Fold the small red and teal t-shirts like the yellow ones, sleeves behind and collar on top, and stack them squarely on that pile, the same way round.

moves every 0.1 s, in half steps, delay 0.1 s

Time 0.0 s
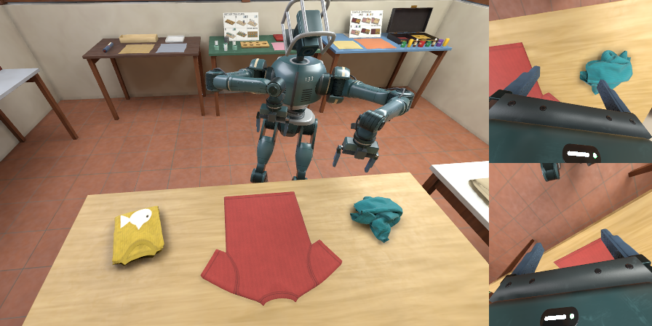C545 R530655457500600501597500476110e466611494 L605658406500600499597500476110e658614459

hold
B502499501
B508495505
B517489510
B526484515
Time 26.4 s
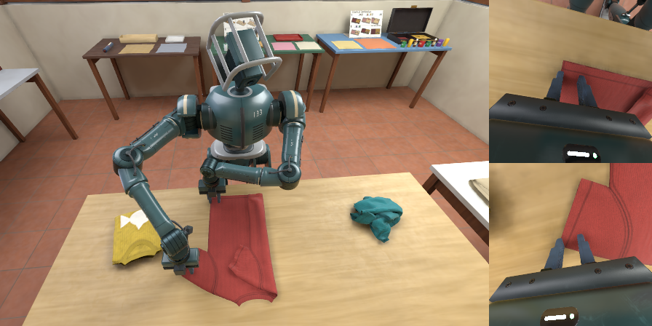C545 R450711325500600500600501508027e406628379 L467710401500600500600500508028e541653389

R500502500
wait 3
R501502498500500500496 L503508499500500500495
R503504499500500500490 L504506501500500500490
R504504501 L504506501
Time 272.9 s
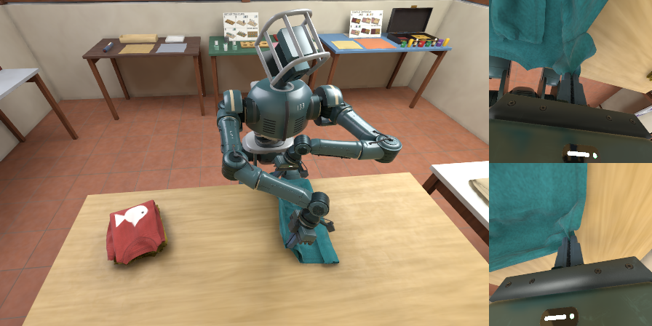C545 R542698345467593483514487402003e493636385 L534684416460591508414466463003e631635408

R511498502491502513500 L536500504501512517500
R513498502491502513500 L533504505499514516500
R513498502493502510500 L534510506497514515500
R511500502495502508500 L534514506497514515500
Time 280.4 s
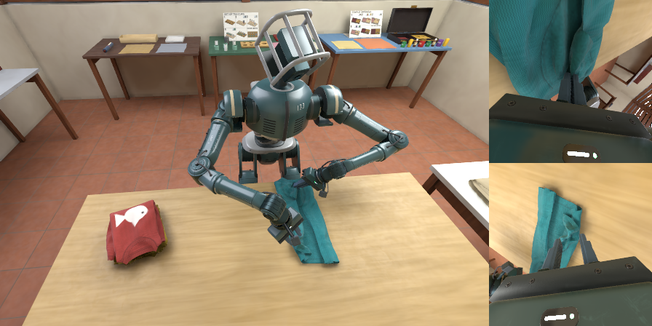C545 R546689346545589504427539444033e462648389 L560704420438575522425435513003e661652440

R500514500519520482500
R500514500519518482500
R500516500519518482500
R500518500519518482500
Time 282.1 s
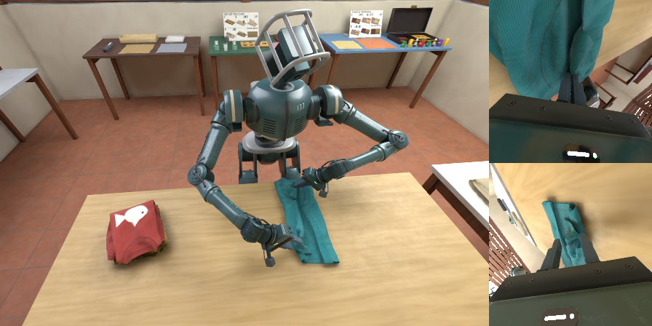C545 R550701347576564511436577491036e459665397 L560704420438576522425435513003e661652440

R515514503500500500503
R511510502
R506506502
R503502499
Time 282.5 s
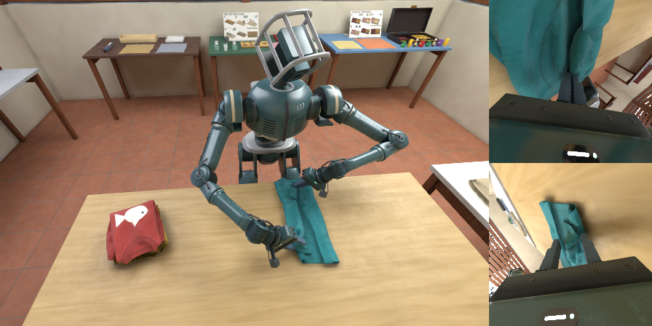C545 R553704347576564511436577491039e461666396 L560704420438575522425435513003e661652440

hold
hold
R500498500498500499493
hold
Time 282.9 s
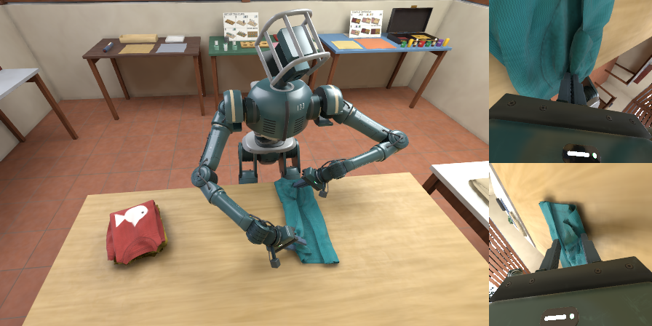C545 R553704347576564511437577491037e461666397 L560704420438575522425435513003e661652440

hold
hold
R498500499500500500494
hold
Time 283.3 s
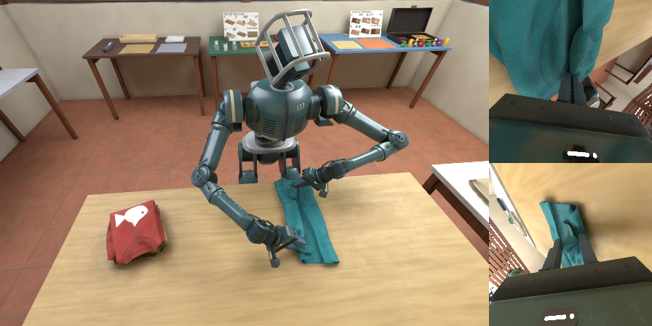C545 R553704347576564511437577491028e461666397 L560704420438575522425435513003e661652440

R497500501500500500493
R497498501
R497498501502500501494
R498498499
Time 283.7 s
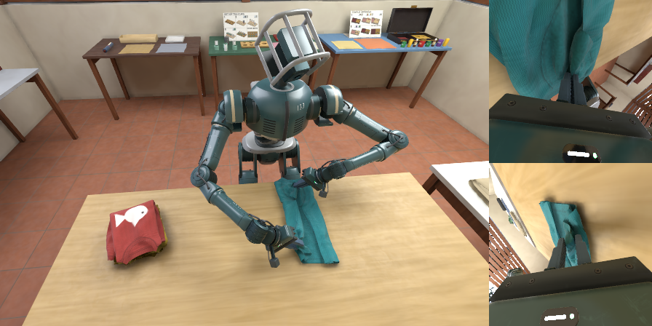C545 R553704347576564511437577491013e461666397 L560704420438576522425435513003e661652440

R498498499500500500495
hold
R497500501
R497500501500500500495
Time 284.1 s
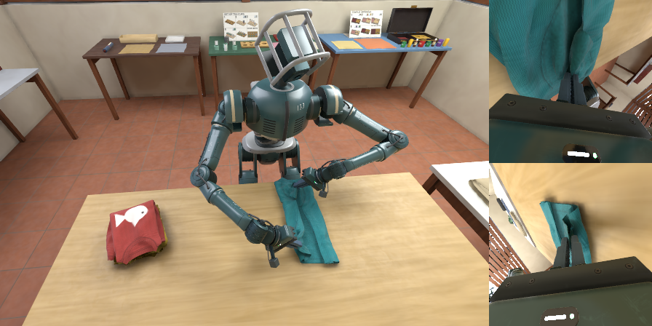C545 R552703347576564511437577491006e460666397 L560704420438575522425435513003e661652440

hold
hold
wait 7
R493496496502500504500
R486492488503498509500
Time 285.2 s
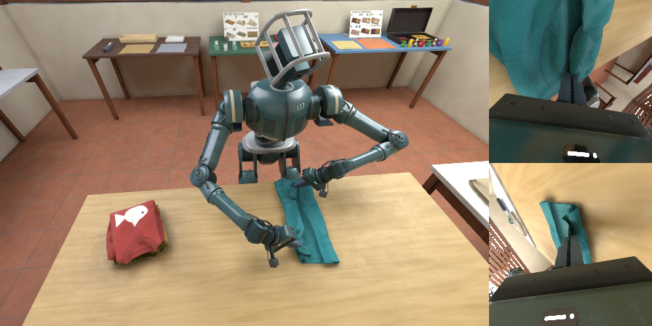C545 R552703347576564511436577491003e460665396 L560704420438576522425435513003e661652440

R483492486503498509500
R484494487503498509500
R484494487505498511500
R484492487505496511500
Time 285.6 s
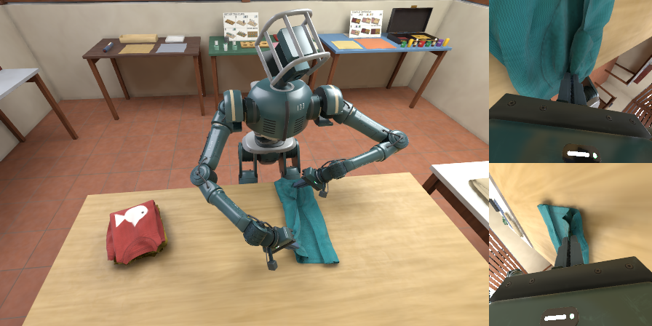C545 R548702344571569514431572492003e462661394 L560704420438576522425435513003e661652440

R484492487505496511500
R484492487502498511500
R484492487502498511500
R483492486505498511500
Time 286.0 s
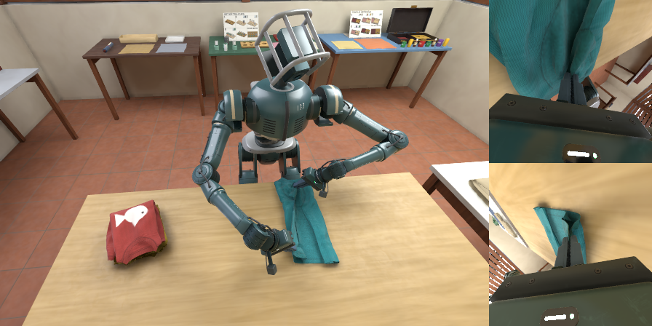C545 R545700342565574518426567493003e465657391 L560704420438576522425435513003e661652440

R485494486505498511500
R487494487503498509500
R491496492
hold
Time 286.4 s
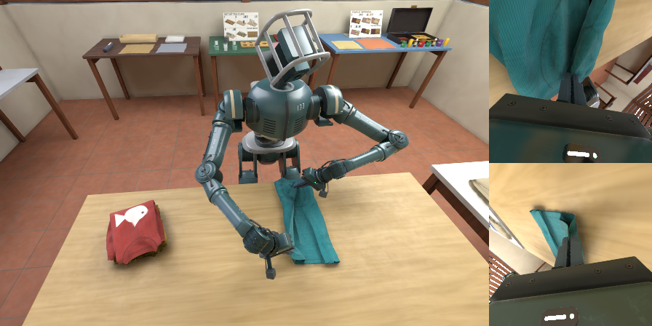C545 R542699339560577522422562493003e468654390 L560704420438576522425435513003e661652440

R498500499
hold
R500500500498500503500
R506496499496500514500
R510494499492500523500
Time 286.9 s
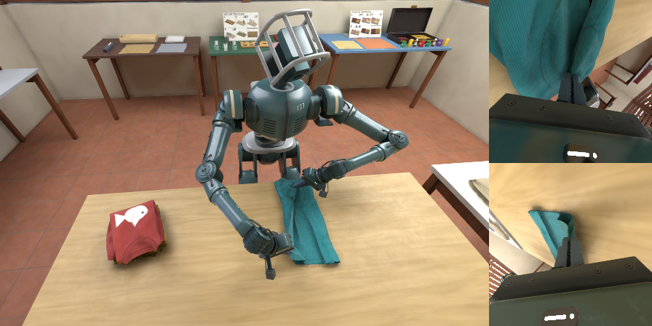C545 R542698339556580521419558492003e469653389 L560704420438576522425435513003e661652440

R514494500489500528500
R514496500489502531500
R516498501489502531500
R517500499489500528500
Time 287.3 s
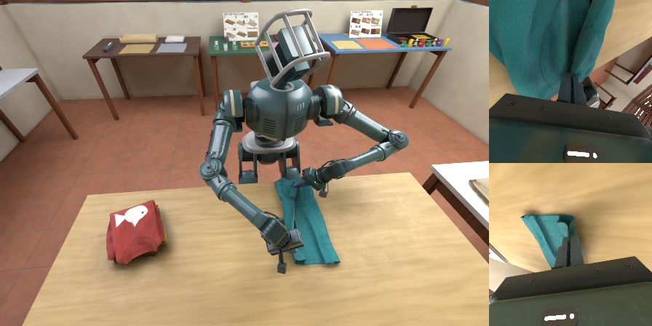C545 R545697339539591514409541489003e473648387 L560704420438576522425435513003e661652440

R519500500489500528500
R521502502486500529500
R523506501485500531500
R525508502486500529500
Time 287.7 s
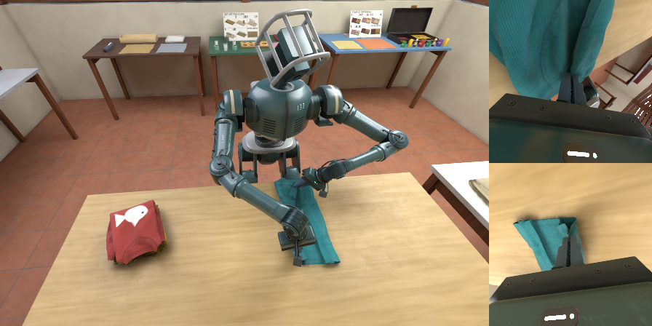C545 R550698339515599504402516486003e484642385 L560704420438576522425435513003e661652440

R523510501486502529500
R521512502484502528500
R521512502486500522500
R521516502489500517500
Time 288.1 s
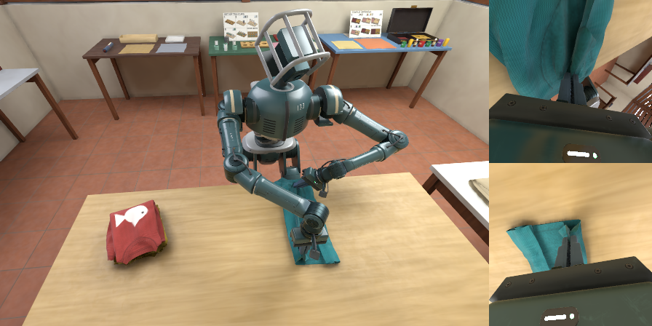C545 R555700339496600493401495486003e496640386 L560704420438576522425435513003e661652440

R519520500490500515500
R518522502490500515500
R515520503490500515500
R512516500491500513510
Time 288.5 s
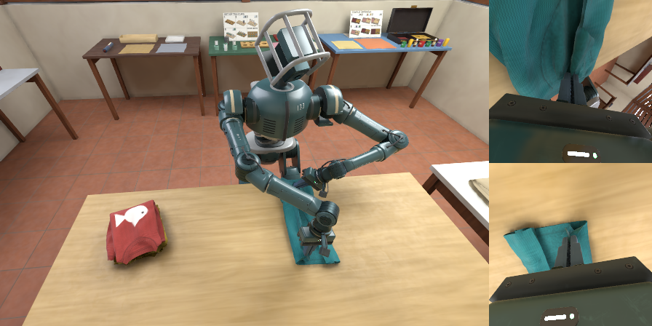C545 R558704340486598487402484487003e503640388 L560704420438576522425435513003e661652440

R507510500494500506506
R503506499497500501508
R502504501500500500500
R503502502500500500504
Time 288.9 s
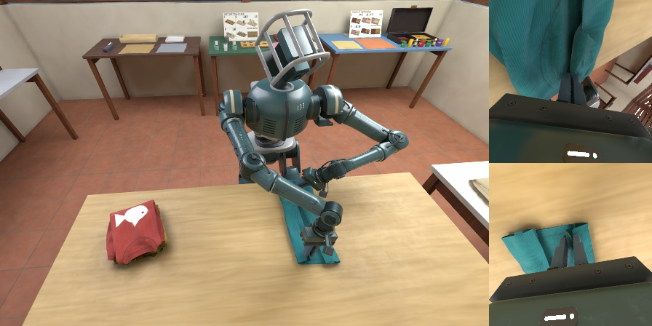C545 R560707340482597483403480488016e508641389 L560704420438576522425435513003e661652440

R506500502501500496500
R512500500500500493500
R516500501501500491500
R522498503501498491500
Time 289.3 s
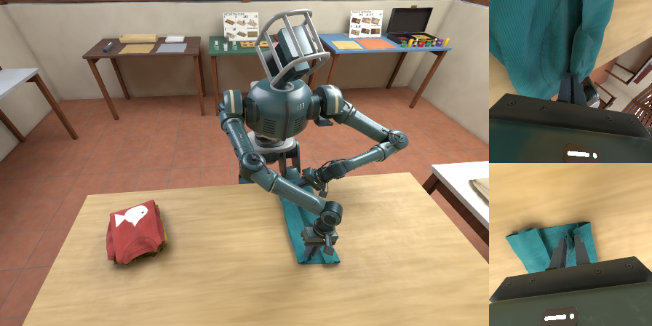C545 R562707340486598484402484488017e507642389 L560704420438576522425435513003e661652440

R524498504501498491500
R524498504499500490500
R521498502499500490500
R516498501499498490503
